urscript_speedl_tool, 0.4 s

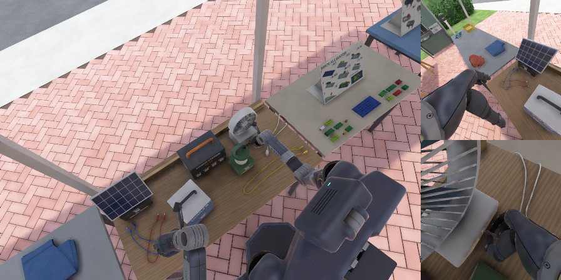R 95 1391 738, -66 75 -3, 58 54 61, 0, tips 19 36 106, 18 56 108, 6 46 62, -11 43 56, -22 42 51. L -262 927 110, -5 97 26, 94 -5 34, 96, tips 15 12 123, 21 -106 124, 4 -106 125, -13 -107 122, -28 -104 102. Base. Camera 1426, -11 87 49, 99 13 0

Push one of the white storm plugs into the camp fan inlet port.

speedl(in_tool([0.004, -0.002, -0.004, 0.00, 0.00, 0.00]), a=5) # right
rq_move(255) # right
set_thumb([0.000, 0.000, 0.000]) # right
set_index([0.000, 0.000, 0.000]) # right
set_middle([0.000, 0.000, 0.000]) # right
set_ring([0.000, 0.000, 0.000]) # right
set_little([0.000, 0.000, 0.000]) # right
speedl(in_tool([0.000, 0.000, 0.000, 0.00, 0.00, 0.00]), a=5) # left
rq_move(0) # left
set_thumb([0.000, 0.000, 0.000]) # left
set_index([0.000, 0.000, 0.000]) # left
set_middle([0.000, 0.000, 0.000]) # left
set_ring([0.000, 0.000, 0.000]) # left
set_little([0.000, 0.000, 0.000]) # left
set_base([0.000, 0.000, 0.000])
